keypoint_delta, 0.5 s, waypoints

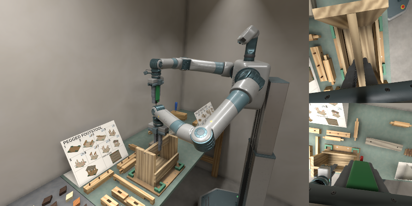R 13 373 1217, 0 100 1, 61 -1 80, 42. L 29 633 1010, 0 100 0, 80 0 -60, 18. Base. Camera 823, 0 31 95, 100 -1 0

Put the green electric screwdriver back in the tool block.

R500499500507499508494500492 L499494501487500508515500488 B500500500
